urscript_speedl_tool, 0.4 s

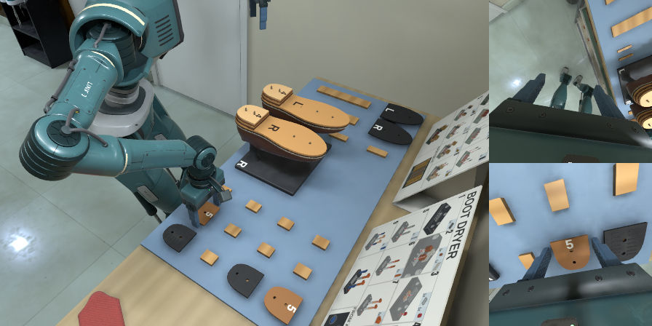R -101 756 594, 1 100 0, -57 0 -82, 78. L 42 506 1201, 1 100 1, 29 0 -96, 92. Base. Camera 786, 0 70 72, 100 0 0

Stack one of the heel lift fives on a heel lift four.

speedl(in_tool([0.000, 0.000, 0.001, 0.00, 0.00, 0.00]), a=5) # right
rq_move(116) # right
speedl(in_tool([0.000, 0.000, 0.000, 0.00, 0.00, 0.00]), a=5) # left
rq_move(41) # left
set_base([0.000, 0.000, 0.000])
